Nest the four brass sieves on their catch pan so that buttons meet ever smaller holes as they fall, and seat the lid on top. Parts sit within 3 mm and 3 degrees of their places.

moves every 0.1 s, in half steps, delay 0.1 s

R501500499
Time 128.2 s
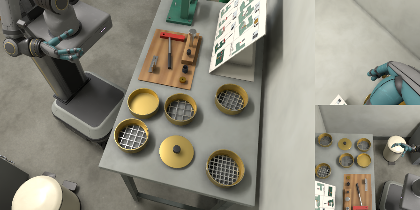C559 R431645408589488543544501410081t513490603i518589604m503590605e387592459

R503502497
R510508490500500506500
R522518479498500513500
R538532464499500523500
R555546448496500531500
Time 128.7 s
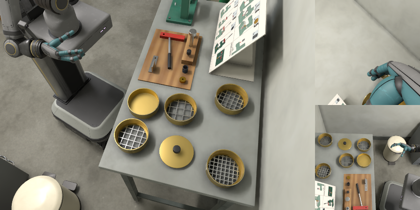C559 R433647406590491543544502410081t513490603i518589604m503590605e387592458

R571560433496502539500
R586570422491504546500
R600576411488506552500
R615576406483508555500
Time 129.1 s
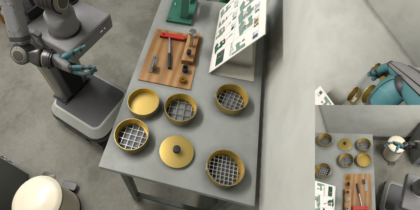C559 R445658395589514543542509410081t513490603i518589604m503590605e388595450

R625574402478512556500
R635566404476516556500e543528446
R640556410473520553500e548532449
R641544419473524550500e557534452
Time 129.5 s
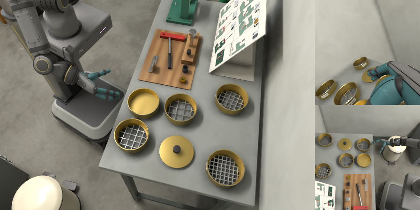C559 R463670380583542536535511407081t513490603i518589604m503590605e393599442

R638532431472528546500e564536460
R630522446473530542500e568536467
R620514461476530536500e569538474
R605506475479530530500e567536481
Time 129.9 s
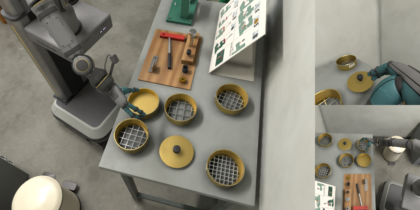C559 R486678367572568517519504402081t513490603i518589604m503590605e403605435

R590500487482528528500e564534486
R574496494485526522500e558530492
R557496502490522518500e550526497
R541498506493518513500e538520500
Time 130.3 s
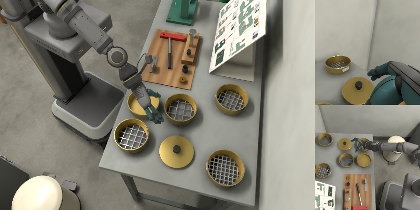C559 R502680363560580498504495400081t513490603i518589604m503590605e413611432

R525498506495512510500
R514498503497508506500
hold
hold
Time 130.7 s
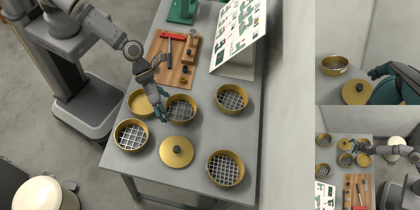C559 R508680364554584490495492400081t513490603i518589604m503590605e419614432

R500500500
hold
hold
R508500500497498500500t500506501i500494501m500494500
R521502502493496501500t500511501i500489501m500488500
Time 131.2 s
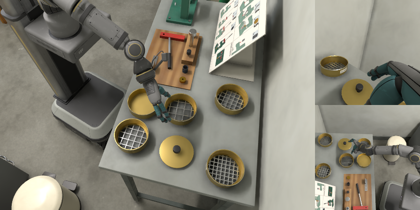C559 R508680364554584490495491401081t513491604i518588605m503589605e419614432

R541516506487492501500t500511501i500488501m500488500
R555536506483488502500t500512500i500489500m500488500
R559554505480486502500t500512500i500489500m500488500
R554568504480488502500t500512500i500489500m500488500
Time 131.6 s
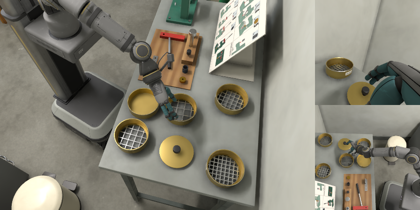C559 R515683365554583486500484401059t513503605i518575606m503575605e423617431

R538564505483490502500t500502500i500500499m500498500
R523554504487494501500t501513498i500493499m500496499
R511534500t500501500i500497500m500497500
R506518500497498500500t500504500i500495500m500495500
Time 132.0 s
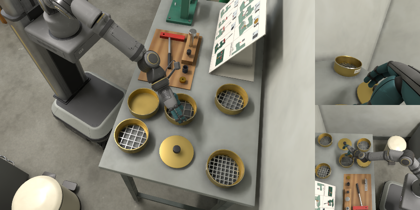C559 R521694365553583481506475403041t513514604i518567605m503568605e430625430

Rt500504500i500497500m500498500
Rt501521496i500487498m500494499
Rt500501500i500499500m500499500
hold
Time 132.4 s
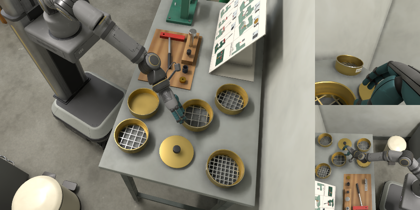C559 R522695365553583481506474404024t513524603i518558604m504563605e431627430

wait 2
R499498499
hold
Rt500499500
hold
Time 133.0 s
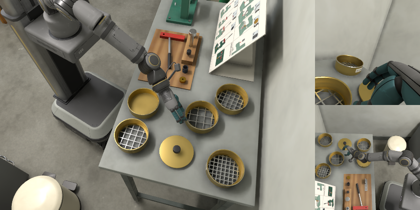C559 R521695365553583481506474404034t513516604i518563605m504563605e431627430

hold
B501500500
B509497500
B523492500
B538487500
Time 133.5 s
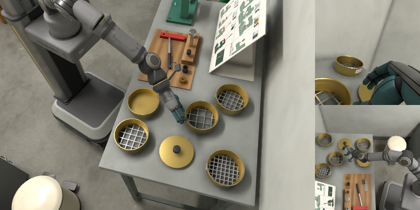C559 R522694364554582481506474404035t513516604i518563605m504563605e432627429

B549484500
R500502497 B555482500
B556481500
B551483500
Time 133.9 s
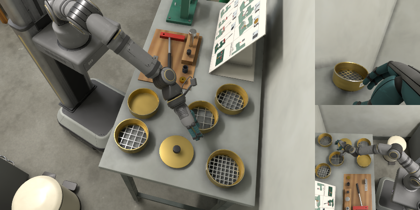C559 R536695347553583481506474404035t513516604i518563605m504563605e444627414

B541486500
B527491500
B512496500
hold
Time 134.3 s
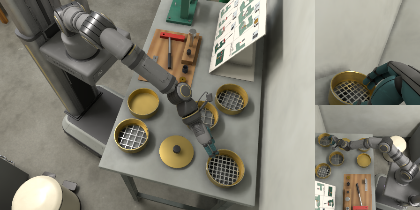C559 R546695333553583482506474404035t513516604i518563605m504563605e456626399

hold
hold
hold
hold
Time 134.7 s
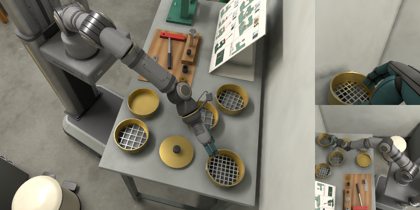C559 R546695334553583481506474404035t513516604i518563605m504563605e456627399

hold
R514496500494496500500
R530494502490494501500
R539498504486492502500
R538504505486492502500
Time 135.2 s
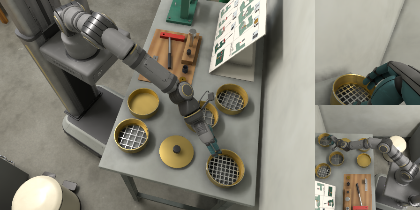C559 R549694334553582480508471405035t513516604i518563605m504563605e457628399

R525504504
R513502502
hold
hold
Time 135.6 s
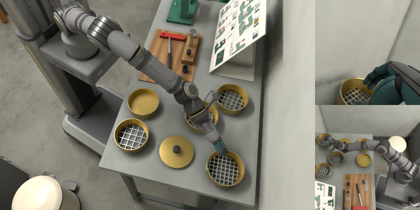C559 R553695335553581477511466407035t513516604i518563605m504563605e460631400

R500520500t500502500i500498500m500497500
R500540500t500505500i500496500m500495500
R501558499
R501562499t500504500i500496500m500495500
R501554499t500504500i500496500m500495500
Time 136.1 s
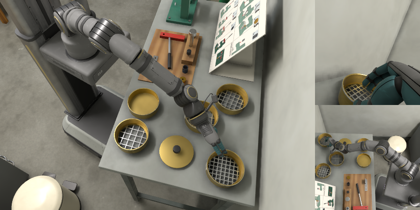C559 R553700335553581477511466407028t513519604i518560605m504559605e461634400

R500544500t500504500i500496500m500495500
R499524499t500504500i500496500m500495500
Rt500504500i500496500m500495500
R499502499t500504500i500496500m500495500
